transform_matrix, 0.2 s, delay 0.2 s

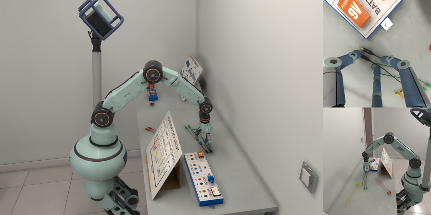R 540 -68 53, 0 0 -100, -27 96 0, 41, tips 0 -50 147, 15 9 147, -15 9 147. Base. Camera 150 -1453 1054, 9 88 -47, 99 -13 -4
matrix: -0.963 -0.269 0.000 0.540 -0.269 0.963 0.004 -0.068 -0.001 0.003 -1.000 0.053; gripper: 0.041; thumb: 0.000 -0.050 0.147; index: 0.015 0.009 0.147; middle: -0.015 0.009 0.147
base: 0.000 0.000 0.000

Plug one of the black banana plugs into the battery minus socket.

matrix: -0.963 -0.269 0.000 0.541 -0.269 0.963 0.004 -0.070 -0.001 0.003 -1.000 0.043
